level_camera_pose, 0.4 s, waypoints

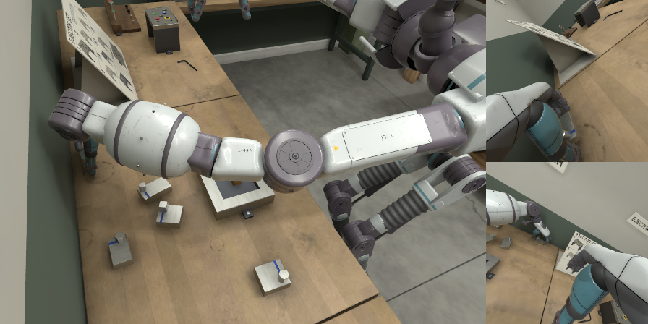R -34 362 910, 0 100 0, -98 0 -19, 119, tips 21 -14 152, 30 130 154, 6 130 155. L -378 651 617, -15 99 -7, 49 1 -87, 79, tips 22 -9 154, 34 -107 155, 9 -108 155. Base. Camera 1559, 5 72 69, 100 -7 0
R491590478500600500402500481119t500500500i500500500m500500500 L405663404485599493549501413079t500500500i500500500m500500500 B500500500

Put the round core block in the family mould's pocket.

R491590477 L406663404485599493549501413067t500495500i500507500m500507500
